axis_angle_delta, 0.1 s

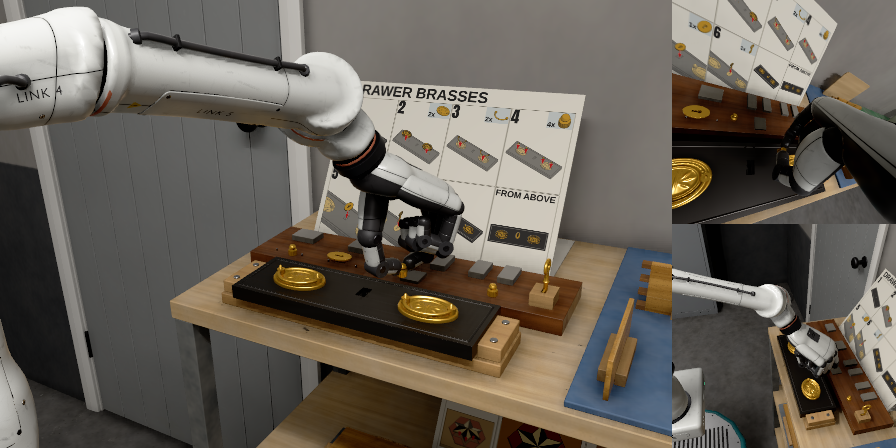R 588 -121 74, 1 1 -100, 86 -51 0, 0, tips 25 51 155, 26 79 157, 9 63 92, -14 61 82, -31 59 74. Base. Camera -158 -458 471, 80 47 -37, 50 -87 -3

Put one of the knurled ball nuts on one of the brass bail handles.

position: -2.5 -1.4 -0.4; rotation: -0.22 0.97 -0.10 0.6; thumb: 0.0 0.4 -0.2; index: 0.0 -0.4 -0.2; middle: 0.0 -0.1 0.1; ring: 0.0 0.0 0.0; little: 0.1 0.0 0.0
base: 0.0 0.0 0.0
